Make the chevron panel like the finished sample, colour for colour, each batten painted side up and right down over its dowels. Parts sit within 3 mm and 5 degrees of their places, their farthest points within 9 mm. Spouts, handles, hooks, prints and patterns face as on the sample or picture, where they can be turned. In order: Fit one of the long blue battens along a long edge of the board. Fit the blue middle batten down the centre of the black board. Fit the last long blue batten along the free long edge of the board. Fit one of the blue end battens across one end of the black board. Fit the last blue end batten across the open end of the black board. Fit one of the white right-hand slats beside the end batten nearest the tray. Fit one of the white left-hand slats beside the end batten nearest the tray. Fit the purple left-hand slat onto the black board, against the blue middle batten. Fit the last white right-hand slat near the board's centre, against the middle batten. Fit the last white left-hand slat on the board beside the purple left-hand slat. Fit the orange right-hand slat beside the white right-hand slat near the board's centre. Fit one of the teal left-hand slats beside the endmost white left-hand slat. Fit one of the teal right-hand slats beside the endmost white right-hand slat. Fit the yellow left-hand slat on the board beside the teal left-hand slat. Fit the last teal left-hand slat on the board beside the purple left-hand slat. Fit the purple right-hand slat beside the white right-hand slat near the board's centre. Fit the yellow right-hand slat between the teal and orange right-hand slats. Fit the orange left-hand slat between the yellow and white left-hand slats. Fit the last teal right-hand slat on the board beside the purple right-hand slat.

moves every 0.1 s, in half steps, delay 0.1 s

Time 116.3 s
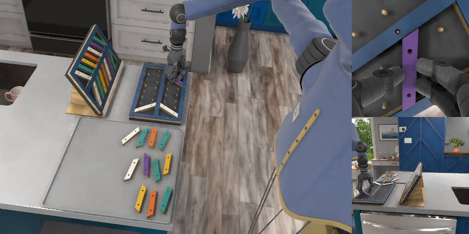C543 R517797647499600501569500573014t500480677i515516678m485517678e619673655

hold
Rt500513495i500488495m500489496
Rt500510496i500491496m500492497
Rt500503499i500497499m500497499
Rt500499500i500501500m500501500
Rt500498500i500502500m500502500
Rt500497500i500503500m500503500
Rt500496500i500504500m500504500
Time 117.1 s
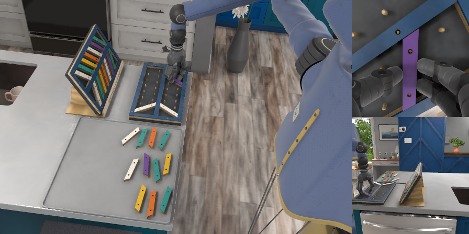C543 R517798647499600501569500573018t500478677i515518678m485519678e619673655

R503498498t500497500i500506500m500504500
Rt500499500i500504500
R503494498m500501500
R501478497
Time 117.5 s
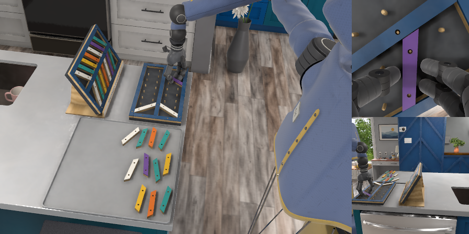C543 R518798647499600500569500573026t500475677i515523678m485523678e619673655

R500464496
R488470484
R478484473499500498500
R477496476
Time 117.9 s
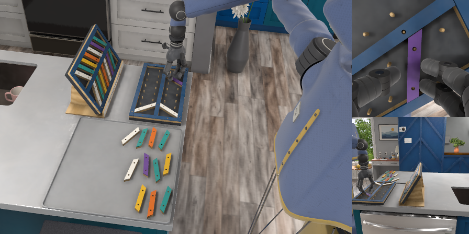C543 R516792645499600500569500573026t500475677i515524678m485523678e619672655

R488502486
R499506494
R503510498
R503510498
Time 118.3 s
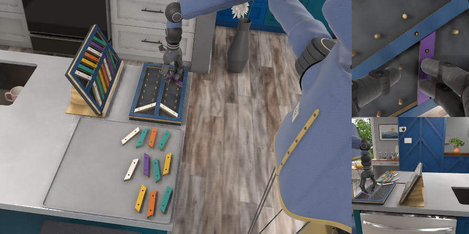C543 R513794643500600500569500573026t500475677i515524678m485523678e615671654

R503510498
hold
hold
R502496496m500501501
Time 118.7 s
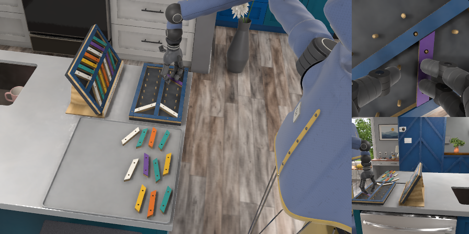C543 R513795643500600501569499573025t500475677i515523677m485523677e614672654

R502484495498502501500
R495474480498508501500
R485470458500516500500
R474476434500526500500
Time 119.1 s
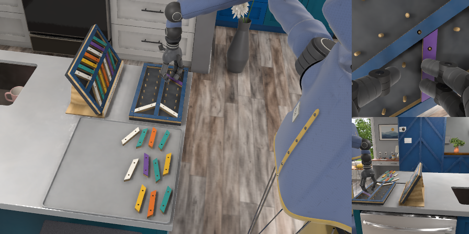C543 R512792641500600500572500569026t500475677i515524678m485524678e614671654

R468484419500532500500e451486491
R464490412500536500500e437484485
R462494413500538500500
R464498412500538500500
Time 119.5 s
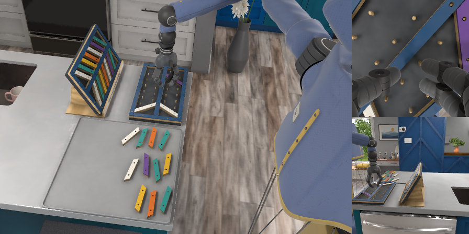C543 R505789626500600500585500552026t500475677i515524678m485524678e604668652

R465498410500536500500
R465496410498536501500e432492477
R465496410498538501500
R462494409500538500500
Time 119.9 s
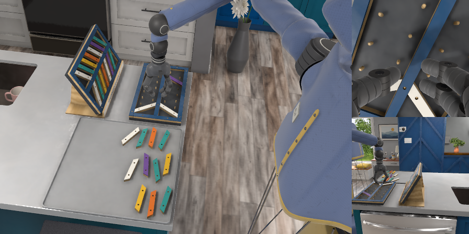C543 R496789604500600500598500522026t500475677i515524678m485524678e589666648

R463496411500538500500
R463496411500538500500
R463498411500536500500e430500466
R463496411499536503500e429498460
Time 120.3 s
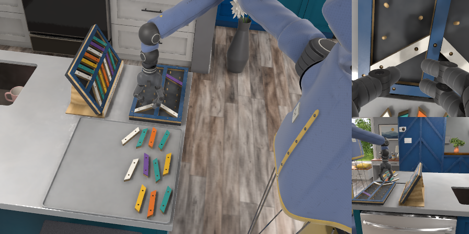C543 R487789584501600500600499493026t500475677i515524678m485524678e573666641

R465496410499538503500e434502461
R465498410500538500500e429508455
R463498411500538500500e430510454
R465500414500536500500e435512454
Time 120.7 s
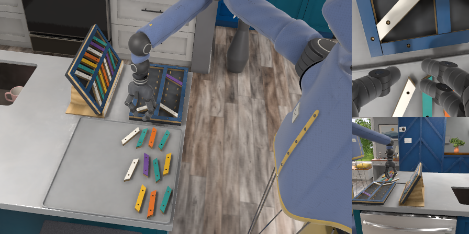C543 R479789564500600500594500465026t500475677i515524678m485524678e556666631

R470504423498532501500e447512459
R475506436499526503500
R481508451501520502500
R488508467500512500500
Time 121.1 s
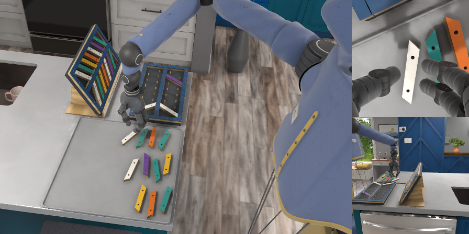C543 R472791549500600500583500444026t500475677i515524678m485524678e543667622

R495512482500506500500
R500506491
R502500496
hold
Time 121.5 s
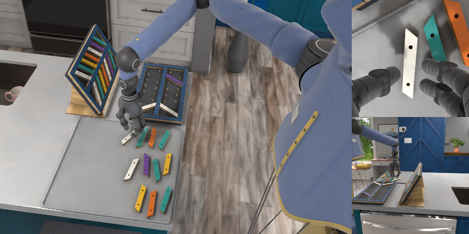C543 R470793545500600500580500441026t500475677i515524678m485524678e539669618

hold
R499508498498502501500
R497522499
R500528500
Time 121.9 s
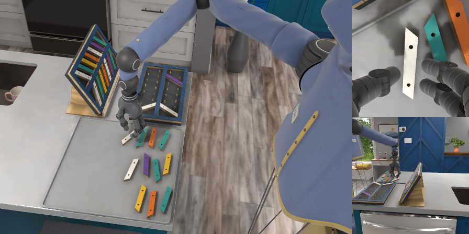C543 R470795545500600499580500440026t500475677i515524678m485524678e540670618

R502526499
R502520499
R502514499
hold
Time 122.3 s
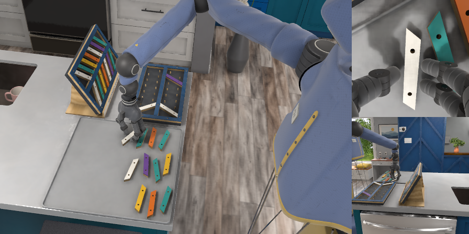C543 R470801546500600499580500440026t500475677i515524678m485524678e539674618

R502500496
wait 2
Rt500505500i500494500m500494500
hold
Rt500506500i500494500m500494500
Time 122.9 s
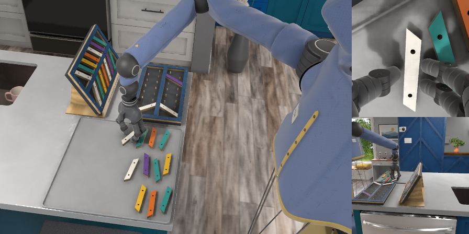C543 R470801546500600500580500440025t500475677i515523678m485523679e539674618

Rt500507500i500494500m500494500
Rt500507499i500494499m500494499
Rt500504498i500498499m500498499
Rt500509496i500496498m500496498
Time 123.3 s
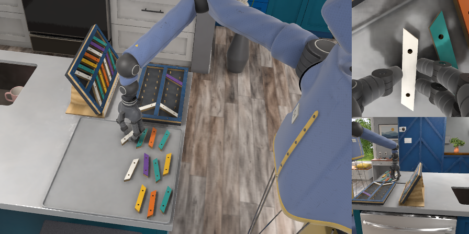C543 R469801546499600500580501440016t500478678i515516679m485517679e539674618

Rt500514495i500492497m500492497
Rt500516494i500489496m500489496
hold
hold
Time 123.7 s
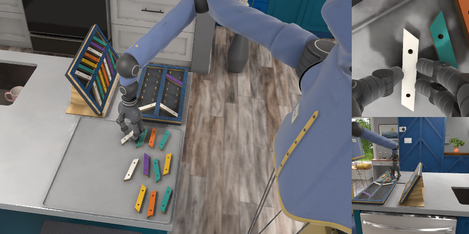C543 R469801546499600500580500440014t500480677i515516678m485516678e539674618

hold
R503486498
R504474500
R505460513500502500500e513480511
R509452532502506499500e523474519
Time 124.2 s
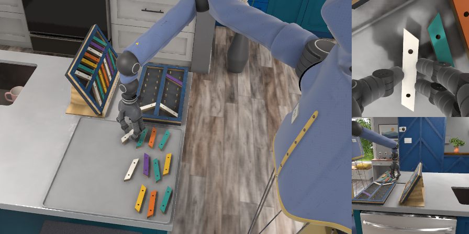C543 R470798546500600499580500440014t500480677i515516678m485517678e540673619

R514456561502508499500e540480535
R521470585500512500500e559490547
R521482598500514500500e565496550
R523490602500514500500e565502546
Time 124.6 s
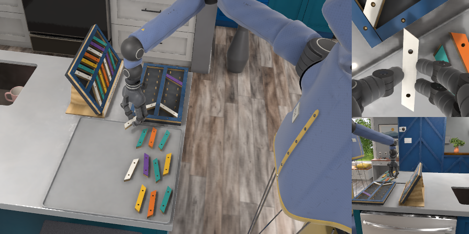C543 R473790562499600500575500434014t500480677i515516678m485517678e549668626

R521492601500514500500e563502542
R524496604502514499500e565508541
R524496604502514499500e563506538
R524498604502514499500e561508534
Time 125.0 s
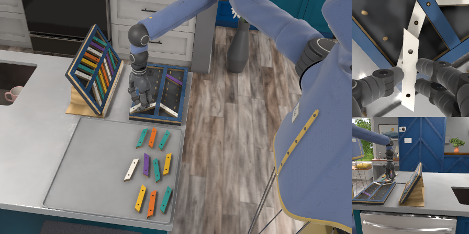C543 R478789586500600499567500426014t500480677i515516678m485517678e564668637

R521496603500514500500e555506528
R523498602500514500500e554508527
R522496605503516501500e550506522
R522498600503516501500e542506517
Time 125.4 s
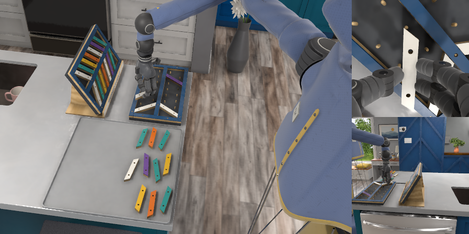C543 R483789610500600499559499419014t500480677i515516678m485517678e578669644

R522498596502514499500
R520500588502512499500
R515504572503510501500
R514506554501508502500
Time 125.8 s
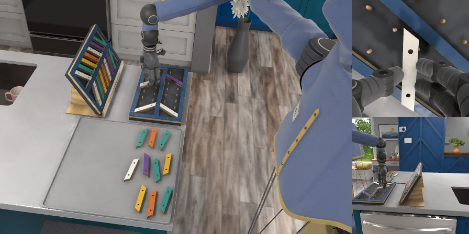C543 R487790631500600499550499413014t500480677i515516678m485517678e587670648

R510506534
R504506516503502501500
R502502503
hold
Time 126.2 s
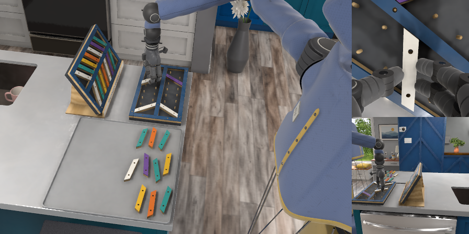C543 R488793638500600500547500412014t500480677i515516678m485517678e591672649

hold
R502502496498500501500
R501506497
R502506499499500503500
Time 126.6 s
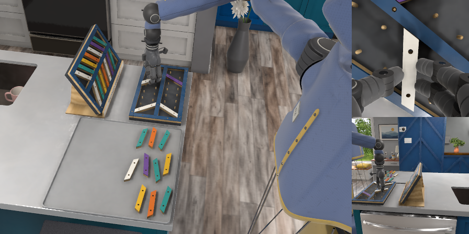C543 R488793638500600499547500412014t500480677i515516678m485517678e591672649

R502506496
R502506496
R501506497
R501508497
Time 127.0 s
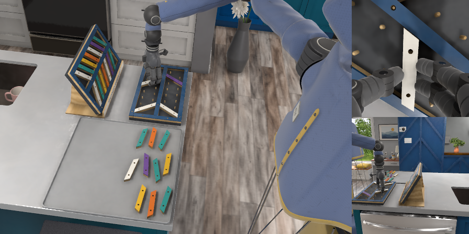C543 R488795638499600499547500412014t500480677i515516678m485517678e591673649

R501510497
R501506497
hold
hold
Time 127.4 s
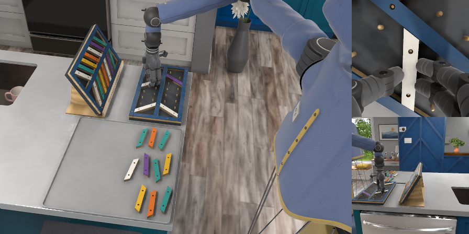C543 R488797638499600499547500412014t500480677i515516678m485517678e591674649

Rt500510497i500491497m500491497
Rt500504499i500497499m500497499
Rt500499500i500501500m500501500
Rt500498500i500502500m500502500
Rt500497500i500503500m500503500
Rt500496500i500504500m500504500
Rt500495500i500506500m500505500
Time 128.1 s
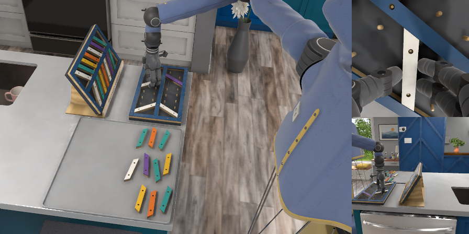C543 R488797638498600499547500412019t500477677i515519678m485520679e591674649

Rt500495500i500504500
hold
hold
R503494498
R503478498
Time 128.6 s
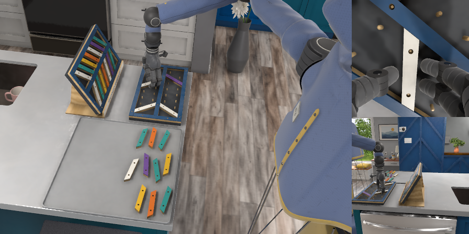C543 R488797638499600499547500412028t500472677i515523678m485524679e591674649

R500464500t500502500e496484498
R492470514t500503500e488486495
R485482527501500497500
R488494523
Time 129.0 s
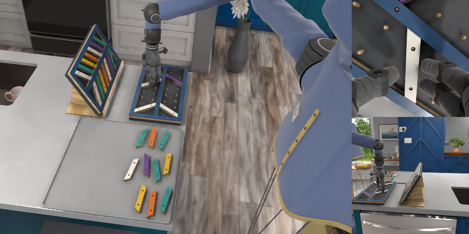C543 R487793639498600499547500412027t500474677i515523678m485524679e591671649

R491500512502500499500
R499508503
R503510498
R505510497
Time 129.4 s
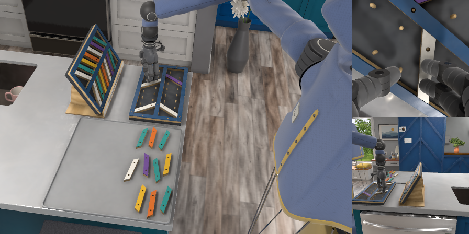C543 R485793643500600500547500412026t500475677i515523678m485524679e588671648

R502510496
R503510498
hold
hold
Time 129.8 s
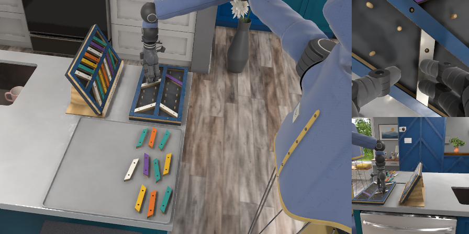C543 R485794643500600499547500412025t500475677i515522678m485522678e588672648

R502496499i500502501
R502484495i500502501
R501474474502496499500
R499468450502492499500
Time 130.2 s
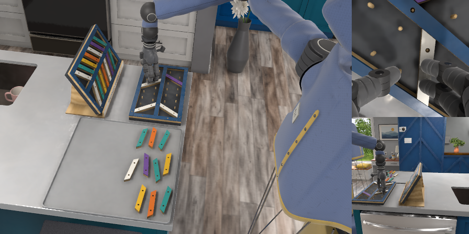C543 R485794643500600499547499412026t500475677i515524678m485524678e588672648

R497474421501488502500i500500499
R495482402501484502500e476490490
R494490393500484500500
R491494390499482498500
